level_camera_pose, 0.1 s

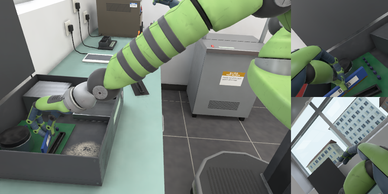R 110 139 949, -49 4 -87, -83 -35 44, 118, tips 15 -28 141, 23 110 144, 6 110 144. L -259 403 422, -32 95 2, 94 33 -4, 3, tips 19 -34 146, 24 -54 144, 6 -50 144. Camera 500, 3 54 84, 100 -5 0
R527535487451504413417465544118t500500500i500500500m500500500 L435601356468595502594533496003t500500500i500500500m500500500

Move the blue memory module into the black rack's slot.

L436599357467595502594533496000t501482498i499506498m500508496
